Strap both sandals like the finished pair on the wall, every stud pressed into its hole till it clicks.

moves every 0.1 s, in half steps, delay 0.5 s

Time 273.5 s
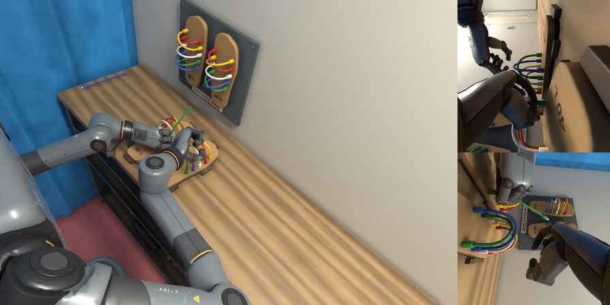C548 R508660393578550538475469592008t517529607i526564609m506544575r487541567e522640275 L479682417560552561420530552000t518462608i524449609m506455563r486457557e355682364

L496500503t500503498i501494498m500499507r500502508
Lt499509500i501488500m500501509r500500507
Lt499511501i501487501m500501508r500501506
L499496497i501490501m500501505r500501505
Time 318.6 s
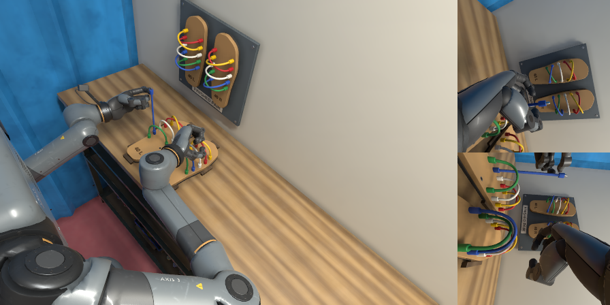C548 R508660396578550537476469592008t517529608i525563609m506543575r487540566e524634279 L464646429597475503494465407015t517475608i526432609m506456575r487460567e360682342

L511500501t500497500i499505500e499502515
Lt500498500i499505500e498500508
Lt500498500i499505500
Lt500498500i500505500
L500500500t500497500i500505500
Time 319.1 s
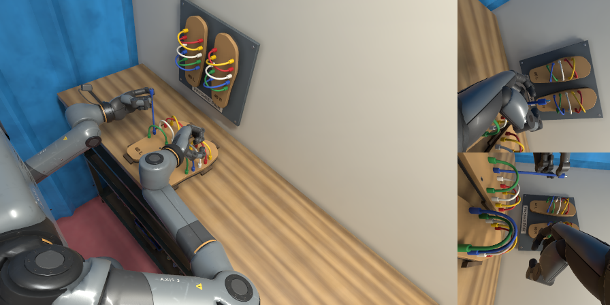C548 R508660396578550537476469592008t517529608i525563609m506543575r487540566e524635279 L467646429598478503495464407011t517473608i526435609m506456575r487460567e361683346

Lt500497500i500505500
Lt500496500i500505500
Lt500496500i500505500
Lt500495500i500505499
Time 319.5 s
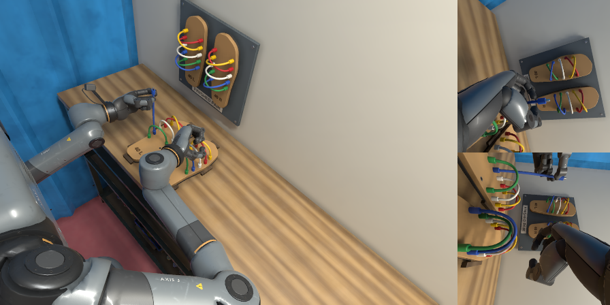C548 R508660396578550537476469592008t517529608i525563609m506543575r487540566e524635279 L468646429598478503495464407005t517470608i525441609m506456575r487460567e361683347

Lt500495499i500506498
Lt501493497i500507496r500500499
Lt503482489i499517487m500500497r500500497
Lt504473482i498525478
